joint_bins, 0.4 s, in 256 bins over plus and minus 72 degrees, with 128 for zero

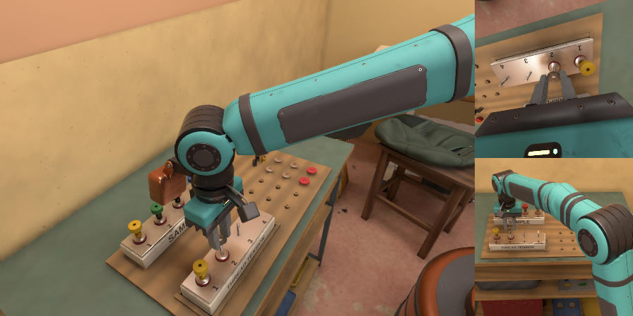R joints -16 19 90 0 72 32, 803 209 831, 0 0 -100, 28 96 0, 25. Camera 646 530 1279, 27 -76 -59, -95 -30 -4

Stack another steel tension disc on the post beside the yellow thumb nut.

128 128 128 128 128 128 0
